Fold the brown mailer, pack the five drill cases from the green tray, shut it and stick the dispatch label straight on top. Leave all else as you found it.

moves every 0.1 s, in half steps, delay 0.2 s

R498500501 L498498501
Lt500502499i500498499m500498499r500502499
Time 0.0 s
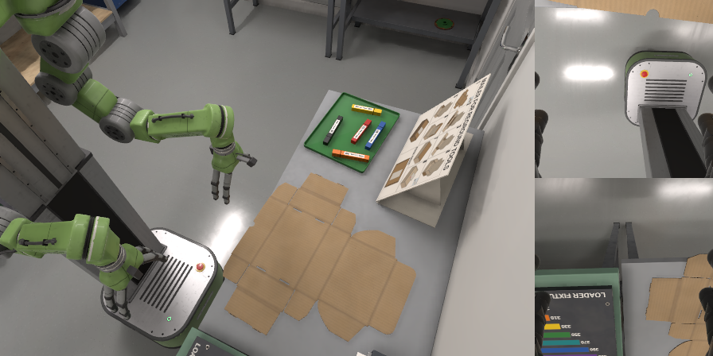C556 R409717322500600500544500590126t518426647i518574647m482574647r482426647e340681341 L458737407500600500456500410126t518574647i518426647m482426647r482574647e386692429

R498498499 Lt500510495i500490495m500490495r500510495
R498498499 L498500499t500519488i500480489m500480489r500520489
Lt500523483i500476484m500476484r500525484
Lt500518485i500480486m500480486r500520486
hold
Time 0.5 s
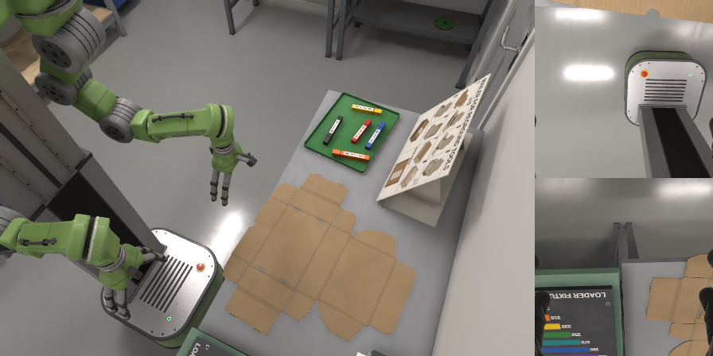C556 R409717322500600500544500590126t518426647i518574647m482574647r482426647e340681341 L457737407500600500456500410126t518583642i518417642m482417642r482583642e386692429

hold
hold
hold
B500503500
B499512500
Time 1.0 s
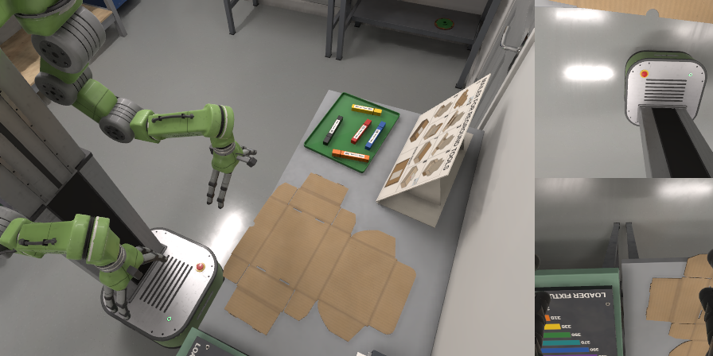C556 R409717322500600500544500590126t518426647i518574647m482574647r482426647e340681341 L457737407500600500456500410126t518601627i518398629m482398629r482602629e386692429

B498524500
B498535501
B497544501
B496552501
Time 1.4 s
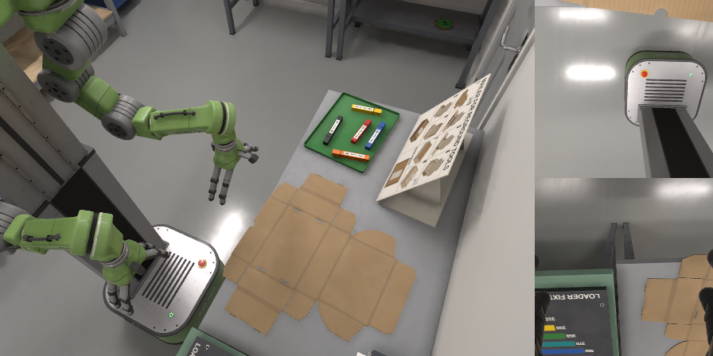C556 R411717327500600501544499590126t518426647i518574647m482574647r482426647e341681345 L459736411500600501456501410126t518601627i518398629m482398629r482602629e388692433

B496557501
B496558501
B496557501
B497553501
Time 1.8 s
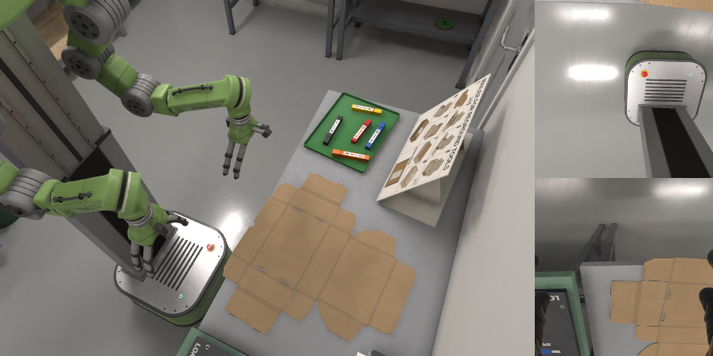C556 R421717350500600500543500590126t518426647i518574647m482574647r482426647e349681364 L468737434500600500456500410126t518601627i518398629m482398629r482602629e395692452

B497547501
B497539501
B498529500
B499517500
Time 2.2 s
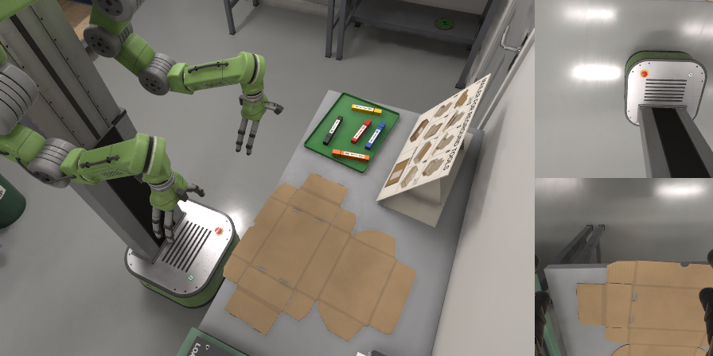C556 R429717370500600500543500590126t518426647i518574647m482574647r482426647e358681385 L476737454500600500457500410126t518601627i518398629m482398629r482602629e404692473

hold
hold
hold
hold
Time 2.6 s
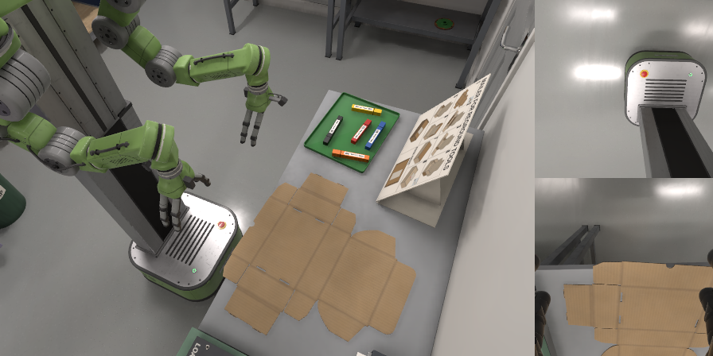C556 R431717376500600500543500590126t518426647i518574647m482574647r482426647e361681393 L479737460500600500457500410126t518601627i518398629m482398629r482602629e407692481

hold
hold
hold
hold
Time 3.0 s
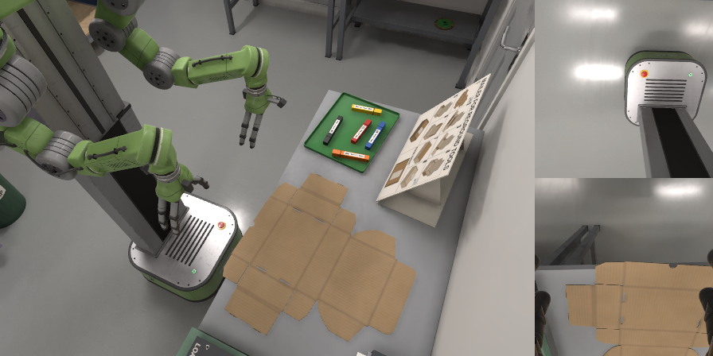C556 R431717375500600500543500590126t518426647i518574647m482574647r482426647e361681393 L478737459500600500457500410126t518601627i518398629m482398629r482602629e407692481

hold
hold
R505508489499500498500 L501498488502538499500t500495504i500505503m500505503r500495503
R515516481 L508498477505578497500t500490509i500511507m500511507r500489507
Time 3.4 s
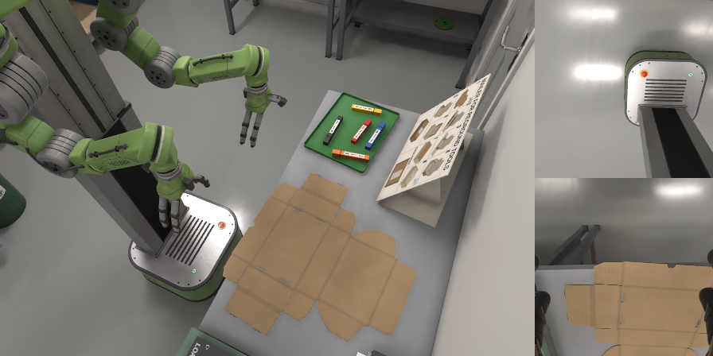C556 R431717375500600500543500590126t518426647i518574647m482574647r482426647e361681393 L478737460500600500457500410126t518601627i518398629m482398629r482602629e407692481

R520518479499500496500e514508495 L511498474505594497500t500488510i500512508m500512508r500488508
R520518479499500496500e509504496 L511498474505594497500t500488510i500512508m500512508r500488508e510508494
R518518478497500495500 L509498474507596498500t500487509i500510507m500510507r500490507
R516518478497500495500 L507498473507596498500t500487508i500510506m500510506r500490506
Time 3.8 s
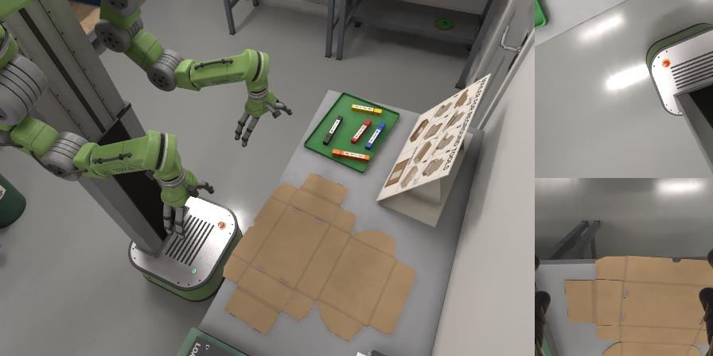C556 R434720371502600499543500590126t518426647i518574647m482574647r482426647e363683392 L480736455502600503417503444126t518591636i518408636m482408636r482592636e409694480

R516518478497500495500 L507498473505594497500t500489506i500512507m500512507r500488507
R516518478497500495500 L509498474505594497500t500500499i500506503m500506503r500494503
R518518478497500495500 L509498474505594497500t500494501i500517506m500517506r500483506
R518518478497500495500 L509498474505596497500t500501500i500503502m500503502r500497502
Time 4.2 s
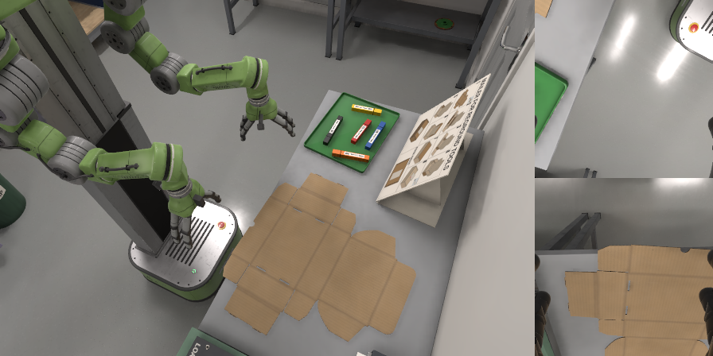C556 R438724367504600498543500590126t518426647i518574647m482574647r482426647e366686391 L482736450506600504400506502126t518577645i518418642m482418642r482582642e411696478

R518518478497500495500 L509498475505596497500i500502502m500502502r500498502
R518518478497500495500 L509498475505596497500t500501501
R518518478497500495500 L509498475505594497500t500497501i500507503m500507503r500493503
R516518478497500495500 L509498475505594497500t500488504i500521506m500521506r500479506
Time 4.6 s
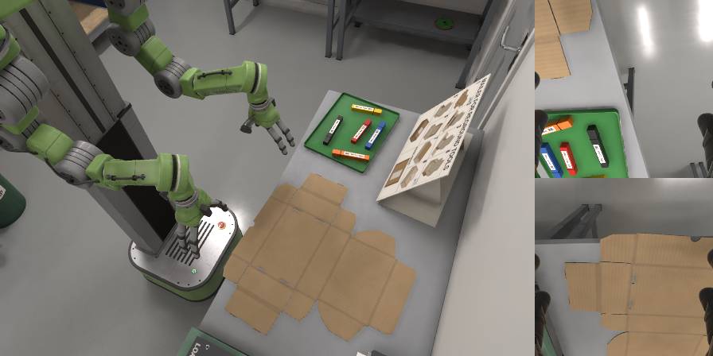C556 R443729361507600496543500590126t518426647i518574647m482574647r482426647e369689390 L485736444511599502431506572126t518577645i518426646m482426646r482574646e414698477

R516518478498500493500 L509496474505596497500t500498501i500499500m500499500r500501500
R518518478 L511498474505596495500
R518516478499500496500 L511498476505594495500
R516516479497502495500 L508498477505588497500
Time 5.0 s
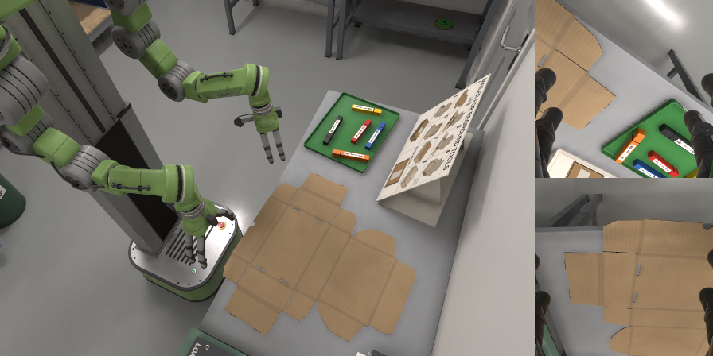C556 R447732357510599495543500590126t518426647i518574647m482574647r482426647e372692388 L487736439513599498485504599116t518569648i518438651m482438651r482562651e416700475

R509510488 L504498485504556499500
L501498496502522499500
hold
hold
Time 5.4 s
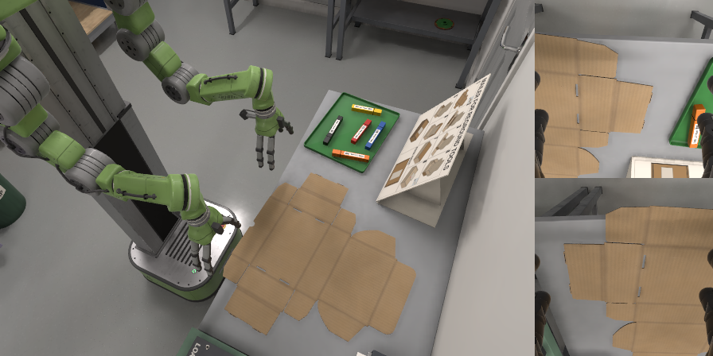C556 R450736353512599494544500590126t518426647i518574647m482574647r482426647e374693387 L490736434512599494542500591126t518573647i518426647m482426647r482574647e419701473

hold
hold
hold
R498498501 L498498501
hold
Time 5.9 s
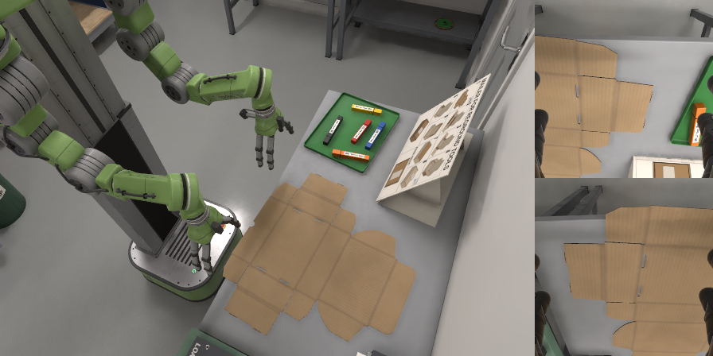C556 R450736353513599494544500590126t518426647i518574647m482574647r482426647e374693387 L489736434513599494544499590126t518573647i518426647m482426647r482574647e419701473

hold
hold
R498504501 L498504501
R498516499e502516499 L498516501e502516501
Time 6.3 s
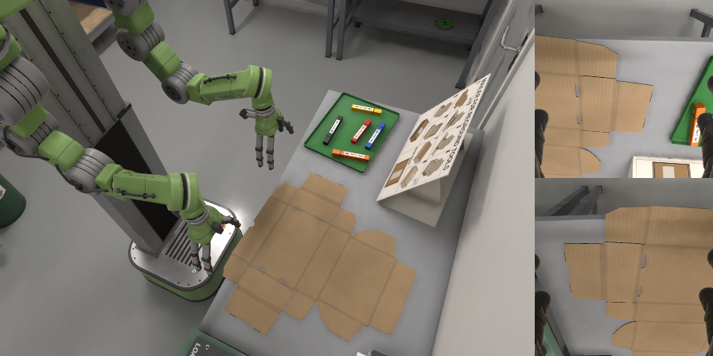C556 R450736353513599494544500590126t518426647i518574647m482574647r482426647e374693387 L489735434513599494543499590126t518573647i518426647m482426647r482574647e419701473

R498534499e502534499 L500532500e502534501
R498548501e500546500 L500546500e500544500
R499550502e500546500 L500550500e500546500
R499548502e500546500 L498548501e500546500
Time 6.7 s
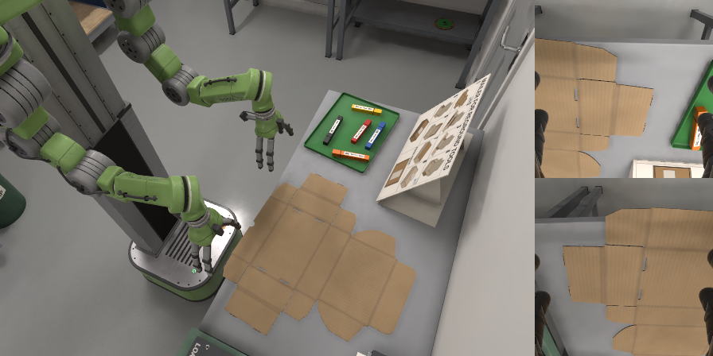C556 R450739353513599494544500590126t518426647i518574647m482574647r482426647e374697387 L489739434513599494544499590126t518573647i518426647m482426647r482574647e419705473

R498544501e502546499 L498544501e500546500
R498534501e502542499 L498534501e502542499
R498518499e502528499 L498518501e504528499
L498504499
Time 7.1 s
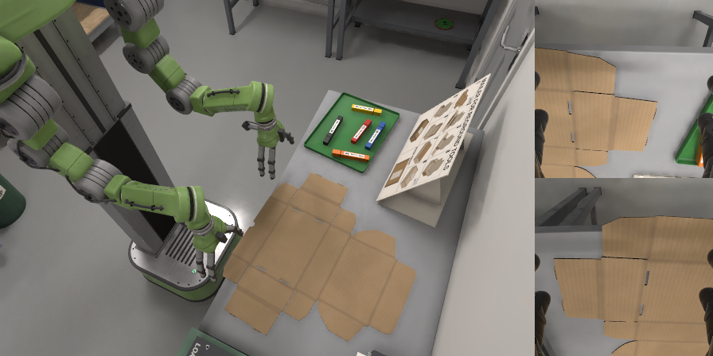C556 R450750353513599494544500590126t518426647i518574647m482574647r482426647e374707387 L489750434513599494543499590126t518573647i518426647m482426647r482574647e419715473

hold
hold
hold
hold
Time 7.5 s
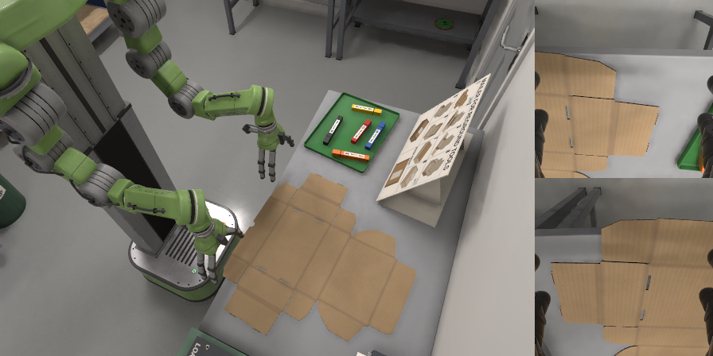C556 R450752353513599494544500590126t518426647i518574647m482574647r482426647e374710387 L489752434513599494543500590126t518573647i518426647m482426647r482574647e419718473

B504500500
B512498500
B518497500
B515497500
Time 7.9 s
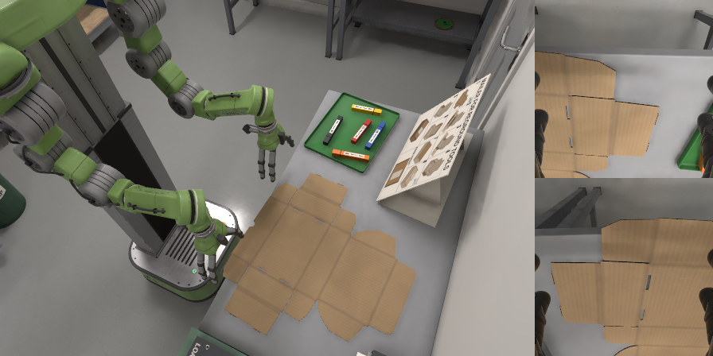C556 R450752353513599494544500590126t518426647i518574647m482574647r482426647e374710387 L490752434513599494543499590126t518573647i518426647m482426647r482574647e419718473

hold
hold
hold
L490494508498500499500
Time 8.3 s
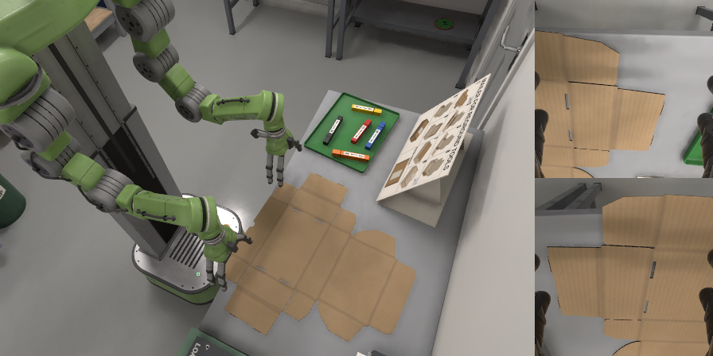C556 R457753348512599494544500590126t518426647i518574647m482574647r482426647e379710384 L496753430512599495543499590126t518573647i518426647m482426647r482574647e424718470

hold
hold
hold
hold
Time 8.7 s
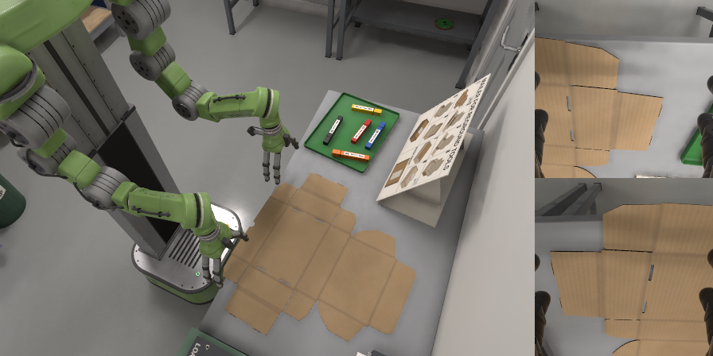C556 R454752350513599493544500590126t518426647i518574647m482574647r482426647e378710384 L493752431513599494543500590126t518573647i518426647m482426647r482574647e424718470

hold
R495496505
R498498499t500502500i500498500m500498500r500502500 L499498502t500498500i500502500m500502500r500498500
R517498476497500497500t500508500i500492500m500492500r500508500 L531498492501500496500t500493500i500508500m500508500r500492500
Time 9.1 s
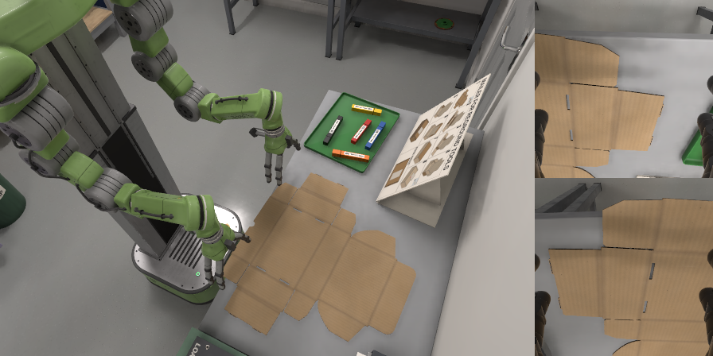C556 R455753349513599494544500590126t518426647i518574647m482574647r482426647e379710384 L494752431512599494543500590126t518573647i518426647m482426647r482574647e424718470

R538498446493502496500t500512500i500488500m500488500r500512500 L566498479500498492500t500489499i500512499m500512499r500488499
R548500432491502494500t500511500i500489500m500489500r500511500 L585500471501498490500t500489499i500510499m500510499r500490499
R550502431491502494500t500508500i500489500m500489500r500511500 L586502472501498488500t500491500i500510499m500510499r500490499
R549504435491500494500t500506500i500489500m500489500r500511500 L584502473499498487500t500494500i500511500m500511500r500489500
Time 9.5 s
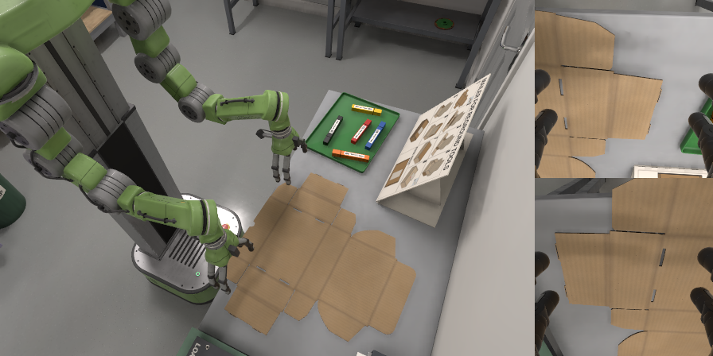C556 R460752342515598490545502589112t518436647i518564647m482564647r482436647e383710382 L503752428516599494543498590112t518564647i518436647m482436647r482564647e429717467

R548502438490500491500t500505500i500489500m500489500r500511500 L580502472499500487500t500495500i500512500m500512500r500488500
R549506441490502491500t500505500i500489500m500489500r500511500 L580504472500500485500t500495500i500512500m500512500r500488500
R552512439489502493500t500507500i500489500m500489500r500511500 L581510470500498485500t500494500i500512500m500512500r500488500
R553518442489502493500t500508500i500489500m500489500r500511500 L581516468500498485500t500492500i500512500m500512500r500488500
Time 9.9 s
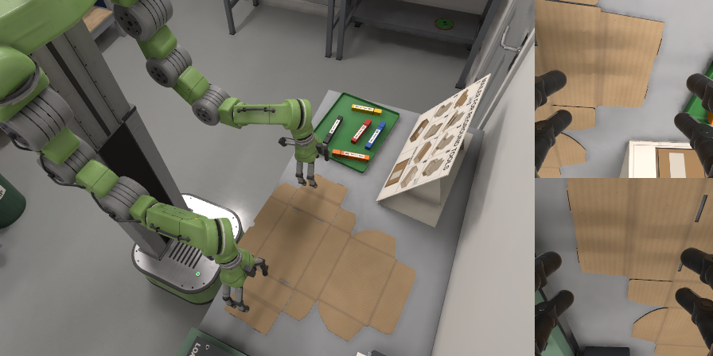C556 R470753330518597486545505589093t518443647i518553647m482553647r482447647e392709375 L519753423522597495542495591094t518557647i518447647m482447647r482553647e440714461

R554524446490502491500t500509500i500489500m500489500r500511500 L577522467499498487500t500491500i500512500m500512500r500488500
R553534450490502491500t500509500i500488500m500488500r500512500 L573530468499498487500t500491500i500512500m500512500r500488500
R547542457490502491500t500509500i500488500m500488500r500512500 L567540468500500485500t500491500i500512500m500512500r500488500
R538550469490502491500t500508500i500488500m500488500r500512500 L553550473500500485500t500491500i500511500m500511500r500489500
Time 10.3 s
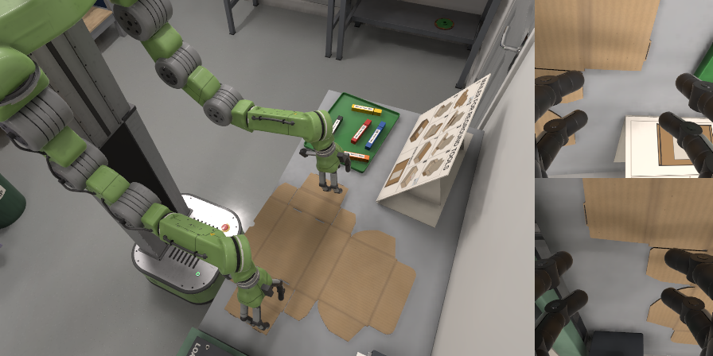C556 R483758316523595478547509588069t518454647i518538647m482538647r482462647e401707369 L539757415530595496540491591068t518546647i518463647m482463647r482537647e451709455

R524554480490500491500t500511500i500494500m500494500r500506500 L536556481500498485500t500488500i500505500m500505500r500495500
R510550492490500491500t500512499i500495499m500495499r500505499 L517554490498498485500t500488500i500504500m500504500r500496500
R499540502490502491500t500512500 L501544498497500487500t500488500
R479524523t500505498i500489497m500489497r500511497 L476526518498500491500t500496499i500510498m500510498r500490498
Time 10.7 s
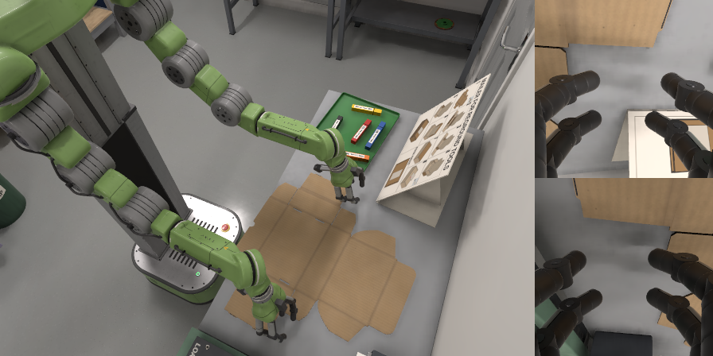C556 R490768309526593473548512587048t518463647i518527647m482527647r482473647e407707366 L549767410537593497538488592047t518536647i518473647m482473647r482527647e458704451

R463508544498500499500t500501500i500499500m500499500r500501500 L456510538501500496500t500499500i500501500m500501500r500499500
R454500554501500504500t500503500i500498500m500498500r500502500 L446504547502500501500t500497499i500504499m500504499r500496499
R454500554502500509500t500511498i500490497m500490497r500510497 L445502549503500505500t500497501i500497501m500497501r500503501
R454504554504500509500t500518494i500479492m500479492r500521492 L448502548504500509500t500498500
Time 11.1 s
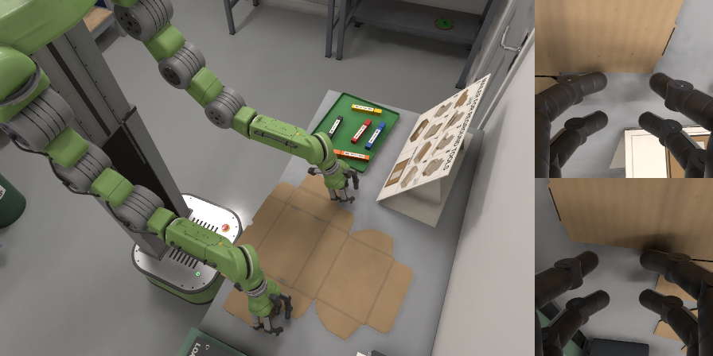C556 R486773315529591469549514586032t518473646i518521645m482521646r482479646e401712370 L545773414543590497537485592033t518527646i518478646m482478646r482522646e452710454

R457504552506500510500t500499500i500505501m500504501r500496501 L450502546504500509500
R458504549506500510500 L448502546504500509500i500498500
R460500547506500510500t500489504i500516505 L448504548506500510500m500499500r500501500
R464502542504500509500i500509503 L448504546506500508500
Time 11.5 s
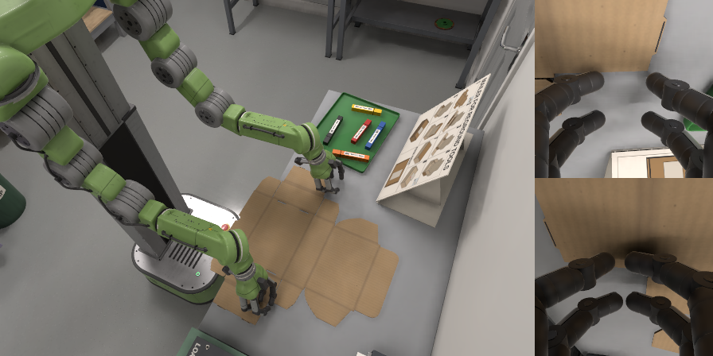C556 R477774326523593472548515587014t518483644i518513643m482513643r482487643e393715376 L534773424538592498538486591032t518524646i518476647m482476647r482524647e442716461

R470504535502500507500i500508503 L451502545504500507500
R482506522i500508502 L456502538502498507500
Ri500508502 L467502530503498505500
Ri500509502 L481502518
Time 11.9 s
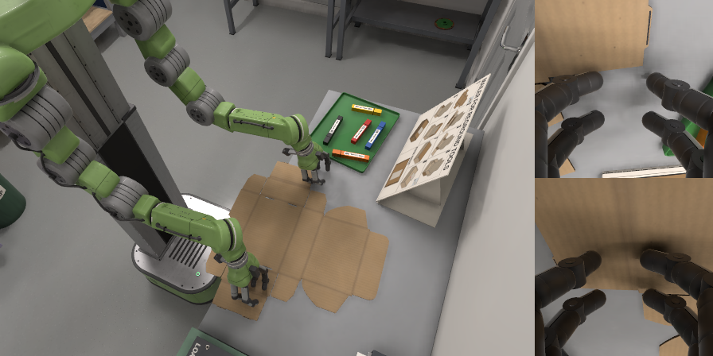C556 R470773334519595473547515587029t518475647i518521646m482524646r482476646e388716380 L523774434533594501539485591033t518525646i518476646m482476647r482524647e434720466

hold
Ri500509503
Ri500510503 L498502499i500499501
R501504498
R515490481499496498500i500511503
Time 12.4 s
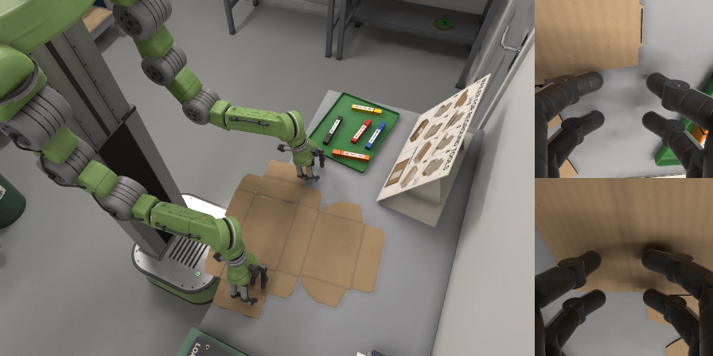C556 R470773334518595474547515587031t518475647i518522645m482524646r482476646e387716380 L520774437532595502538485591032t518525646i518476646m482476647r482524647e431721468

R535476462498492493500i500511503
R550478447496490491500i500505501 Li500498501
R553492444494488490500i500495499
R540512453494488490500i500493498
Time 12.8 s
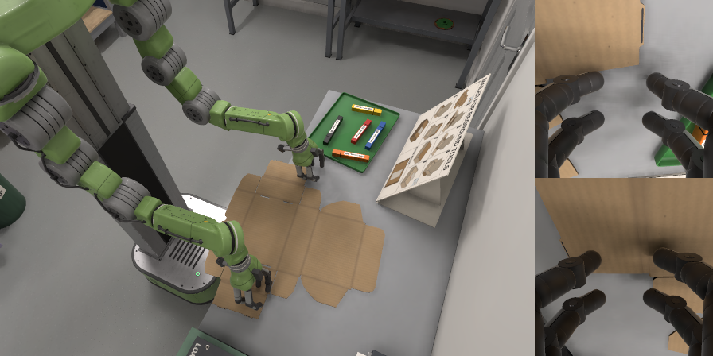C556 R475770329522594474544514589041t518475647i518532648m482524646r482476646e390715378 L520774437531595502538485591032t518525646i518477646m482476647r482524647e431721468

R521526468496490491500 Li500497501
R492522492499496496500
R471510509500502500500
R456508517501508504500i500500501
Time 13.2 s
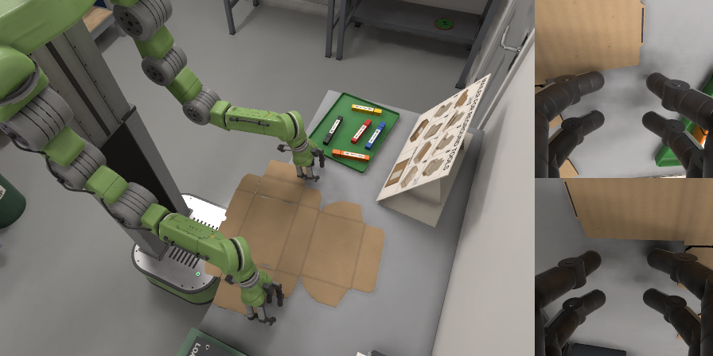C556 R482773320529592473538514591034t518475647i518525646m482524646r482476646e396714374 L520774437531595502539485591032t518525646i518477646m482476647r482524647e430721468

R452506518502510507500 Li500497501
R454506518504508509500 Li500497501
R454508516502508509500i500503502 Li500496501
R458508516502508507500i500504502
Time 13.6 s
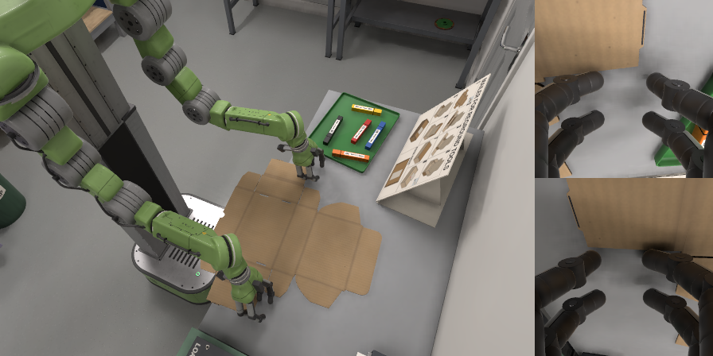C556 R474774323525593473542514589031t518475647i518522646m482524646r482476646e391716376 L520774437531595502538485591032t518525646i518476646m482476647r482524647e430721468

R463508515502510507500
R475508510502506507500i500505502
Ri500506502
Ri500506502
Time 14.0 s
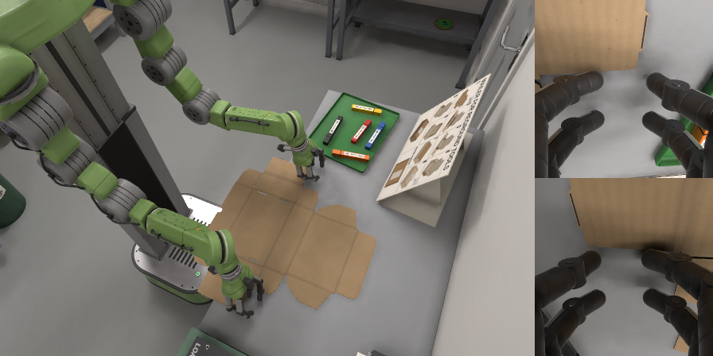C556 R467774325520594473546515587030t518475647i518522646m482524646r482476646e387717378 L520774437531595502538485591032t518525646i518476646m482476647r482524647e431721468

Ri500507502
R493504504t500498500i500509502m500502500r500498500 L499500498t500502501i500493502m500497500r500503500
R479478515499498502500t500493500i500516501m500508500r500492500 L499482487500502500500t500508500i500486501m500492500r500508500
R463446529498490501500t500487500i500524500m500513500r500487500 L502462471500506500500t500513500i500478500m500487500r500513500
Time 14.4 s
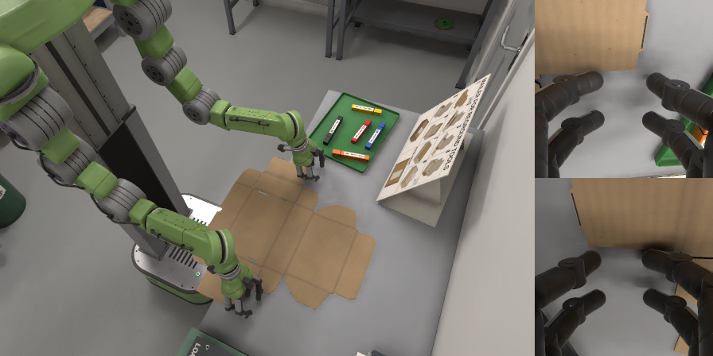C556 R466774326519595474547515587031t518475647i518522646m482524646r482476646e387716378 L520774437531595502539485591033t518525646i518476646m482476647r482524647e431721468

R451442549491470502500i500516499 L501452457503526503500t500514500m500486500r500514500
R444460570484450504500i500504499 L497458451508550508500i500493499
R444480584482438505500t500498500i500497500e406494549 L496470445509562511500i500500499e521490485
R447488589482434505500i500495500 L495480443509564511500i500503500e537486471
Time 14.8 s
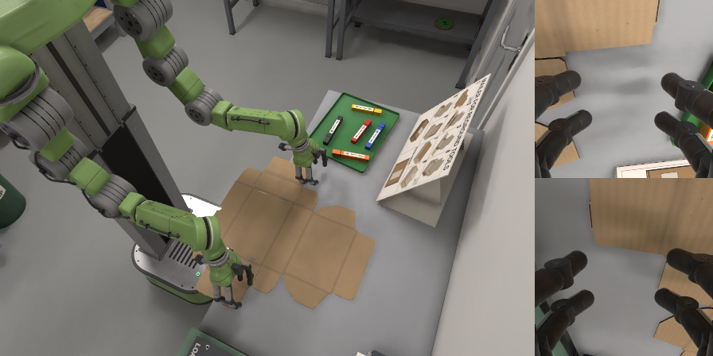C556 R460766331520594473538518591061t518464647i518542647m482534646r482466646e379717383 L520768431530595501546485588062t518536647i518458647m482465647r482535647e433720466

R450496592482434505500m500501500r500499500 L494486438509566511500e538482469
R451502595482434504500 L495490436509566511500e536478466
R451506596482432504500 L493496436509564511500e534476466
R450508600482432505500 L491502435509564511500e535474462
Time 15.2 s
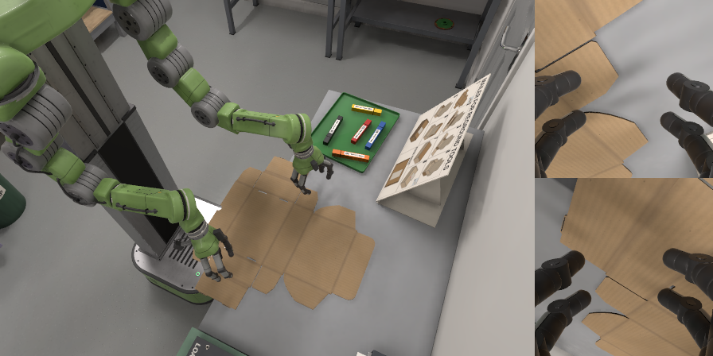C556 R448763352531591472488533594060t518462647i518538647m482537646r482463646e359715392 L519763418521598495585484551066t518541647i518459646m482459647r482541647e440716460

R453514605482434505500 L490506437509566511500e534474459
R454522608482434504500 L490510439509566511500
R456532606484432504500 L491516442509564511500
R463544598484434504500 L491524444508562510500
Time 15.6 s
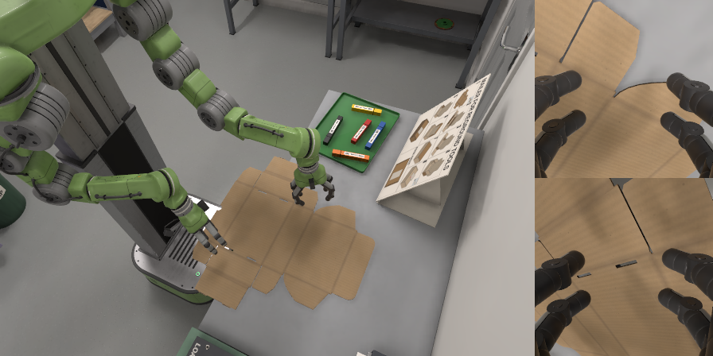C556 R440765370539589476450542576060t518462647i518538647m482537646r482463646e339712392 L517764406512599495599489511066t518541647i518459647m482459647r482541647e447711452

R482554566489452503500 L492536452506554508500
R505554526495472503500 L495544465505542505500
R529538500 L496542482503524503500
R541516486500496500500e528534528 L497534495e506490491
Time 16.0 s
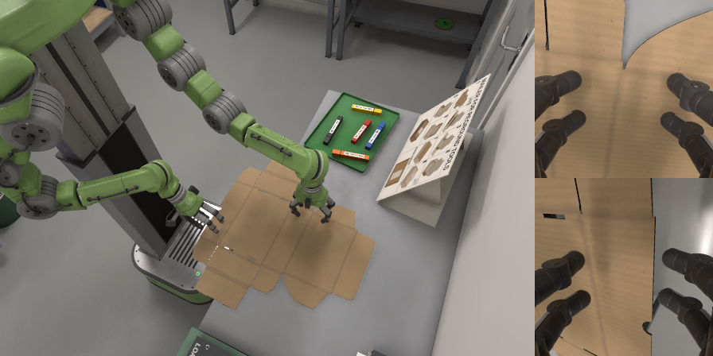C556 R434775389545588484422547541060t518462647i518538647m482537646r482463646e331710381 L515771393501600499593498463066t518541647i518459647m482459647r482541647e454704443

R530502488 L498520501498502499500
hold
Lr500501500
hold
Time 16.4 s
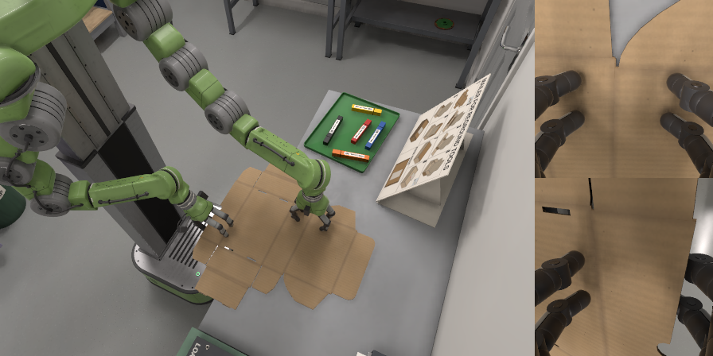C556 R440778387545588486421547539060t518462647i518538647m482537646r482463646e336715385 L515775391500600500590500456066t518541647i518459646m482459646r482540647e456701439

Lr500501500
hold
hold
R502500501
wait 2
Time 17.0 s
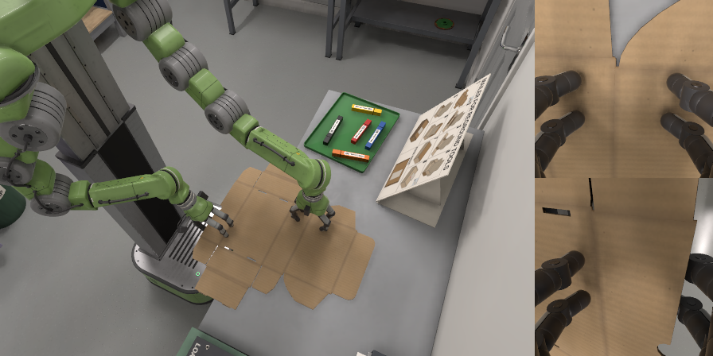C556 R440778387545588486421547539060t518462647i518538647m482537646r482463646e336715385 L515775391500600500590500456066t518541647i518459646m482459646r482540646e456700439

Li500500501r500502501
hold
R500486500501500502500 Lm500501501
R504462499504500507500
R511438497508500517500
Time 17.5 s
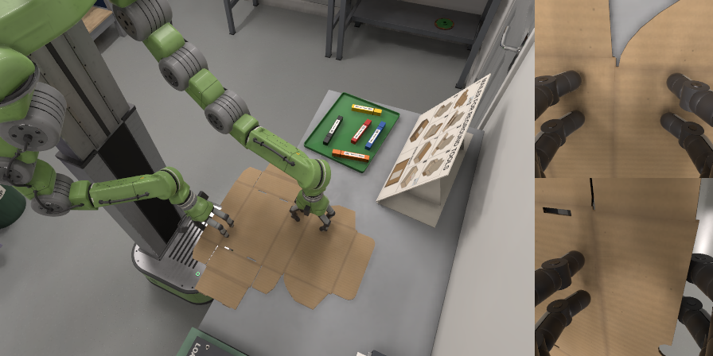C556 R441778387545588486421547539060t518462647i518538647m482537646r482463646e337715385 L515775391500600500590500456066t518541647i518459646m482459646r482540647e456700439

R519418491512500526500
R528408489514500531500 Li500499501r500502500
R537404485515500529500
R544406483512500526500
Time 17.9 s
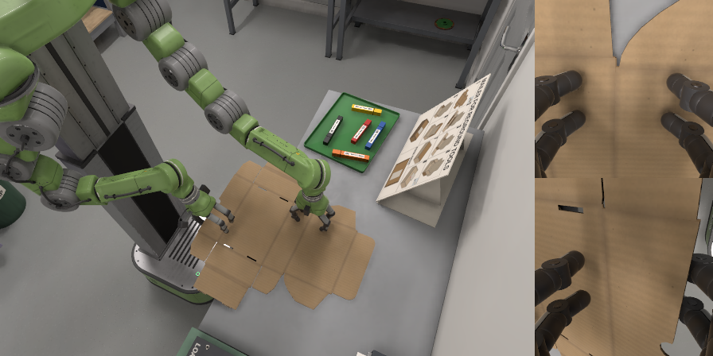C556 R443765386533594492415533541060t518462647i518538647m482539646r482463646e343715388 L515775391500600500590500456065t518541647i518460647m482459647r482541647e457700439

R549408478509500519500 L496512505m500501500
R556412476506500514500m500498500
R562416471i500498500
R569422469i500499500 Li500499500
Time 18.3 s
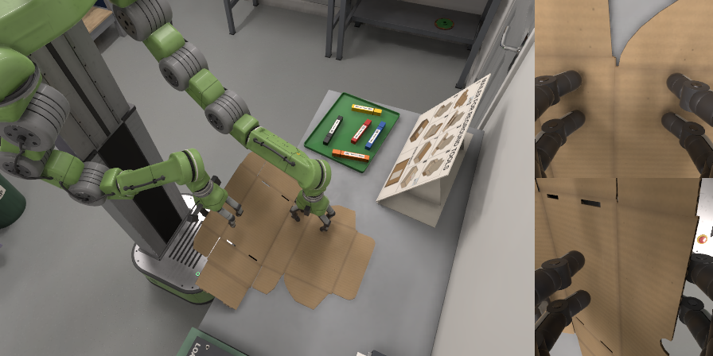C556 R451746382518598500411516543060t518462647i518538647m482539646r482462646e365711390 L515775391500600500590500456066t518541647i518459647m482459647r482541647e457700439

R573430466
R581438462m500498500
R586450459
R572464466 Li500498501
